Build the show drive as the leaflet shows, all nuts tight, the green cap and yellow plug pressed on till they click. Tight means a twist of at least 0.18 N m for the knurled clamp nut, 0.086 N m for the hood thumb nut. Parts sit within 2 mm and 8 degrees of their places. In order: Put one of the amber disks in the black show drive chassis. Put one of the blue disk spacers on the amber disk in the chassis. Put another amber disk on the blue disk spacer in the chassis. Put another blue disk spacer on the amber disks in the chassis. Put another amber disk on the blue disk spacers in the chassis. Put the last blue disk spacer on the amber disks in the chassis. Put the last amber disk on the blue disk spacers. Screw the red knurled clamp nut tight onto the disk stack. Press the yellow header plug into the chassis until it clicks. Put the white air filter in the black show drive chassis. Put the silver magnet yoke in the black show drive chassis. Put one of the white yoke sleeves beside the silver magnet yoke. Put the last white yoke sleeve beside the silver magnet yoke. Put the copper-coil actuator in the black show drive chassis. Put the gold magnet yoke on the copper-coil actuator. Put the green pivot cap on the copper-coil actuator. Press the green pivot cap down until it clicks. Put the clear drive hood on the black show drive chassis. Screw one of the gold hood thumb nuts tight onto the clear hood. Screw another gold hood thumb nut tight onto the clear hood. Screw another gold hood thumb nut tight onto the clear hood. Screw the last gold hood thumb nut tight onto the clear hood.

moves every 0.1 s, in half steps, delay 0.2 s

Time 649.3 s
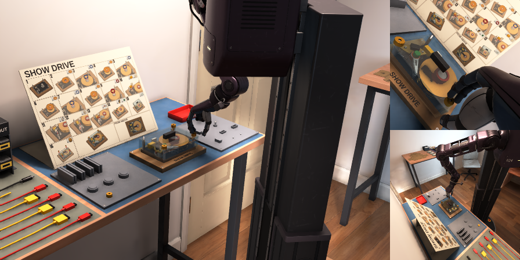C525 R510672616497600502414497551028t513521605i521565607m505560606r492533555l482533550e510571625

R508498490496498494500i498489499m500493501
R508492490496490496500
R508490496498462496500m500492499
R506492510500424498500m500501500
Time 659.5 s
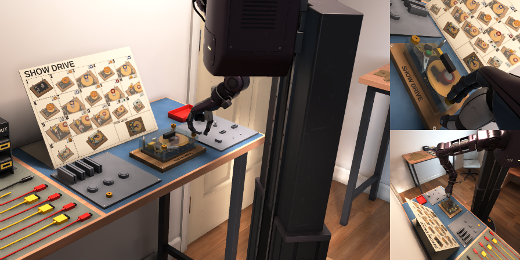C525 R511672616499600501405498531025t513521605i520556605m505561605r492533555l482533550e512569626

R506460494i498492500
R504446494i497488499m500499499
R502450494i498488499m500503499
R498466496i499494499
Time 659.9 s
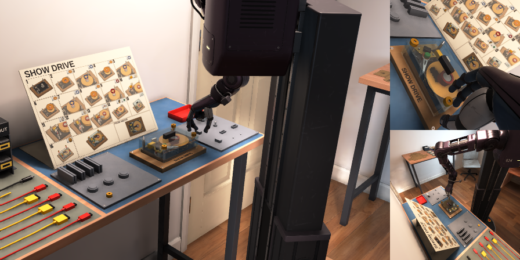C525 R511668616501600500405501531027t513521605i522569607m505553607r492533555l482533550e510565627

R498484498m500503499
hold
hold
hold
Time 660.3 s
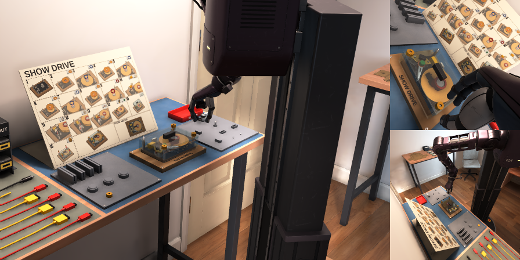C525 R512661615501600500405501531022t513521605i520557606m505556606r492533555l482533550e508559627

hold
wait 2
R496502498
hold
hold
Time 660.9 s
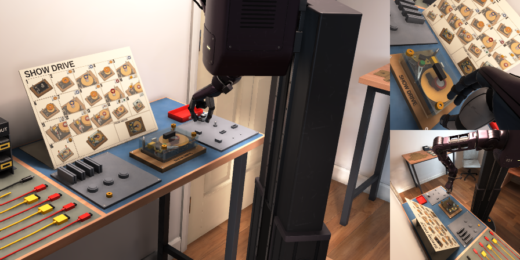C525 R512661615501600500405501531023t513522605i520557605m505557605r492533555l482533550e508559627

hold
B500500504
B500500515
B500500531
B500500547
